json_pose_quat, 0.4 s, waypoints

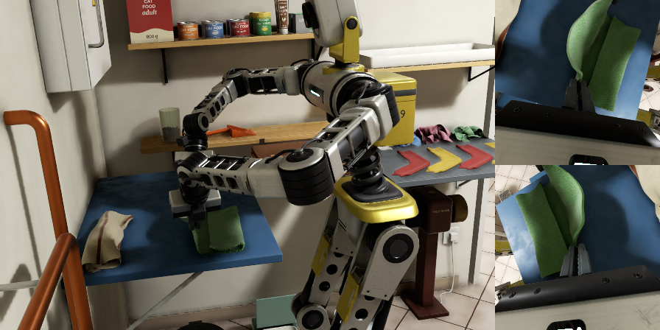R 433 -106 77, 12 53 -84, 97 -26 -3, 5. L 448 91 75, 4 -53 -84, -99 -11 3, 5. Base. Camera 483 1213 588, -14 -94 -31, -98 17 -5
{"right": {"position": [0.433, -0.106, 0.077], "rotation": [0.181, -0.764, -0.581, -0.215], "gripper": 0.005}, "left": {"position": [0.448, 0.091, 0.075], "rotation": [0.195, 0.719, -0.637, 0.200], "gripper": 0.005}, "base": [0.000, 0.000, 0.000]}

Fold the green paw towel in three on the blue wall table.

{"right": {"position": [0.408, -0.106, 0.077], "rotation": [0.177, -0.672, -0.679, -0.238], "gripper": 0.007}, "left": {"position": [0.423, 0.095, 0.080], "rotation": [0.193, 0.627, -0.721, 0.224], "gripper": 0.006}}
